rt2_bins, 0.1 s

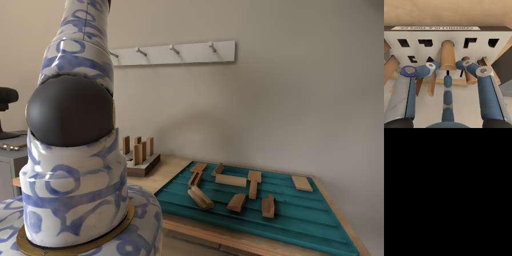R 455 385 126, 29 7 -96, 25 96 15, 32, tips 0 -26 147, 22 13 147, -18 10 145. Base. Camera -145 -261 314, 93 35 -15, 35 -93 3

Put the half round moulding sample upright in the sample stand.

0 128 128 129 128 128 128 225 128 128 128 128 128 128 128 128 128 128 128 128
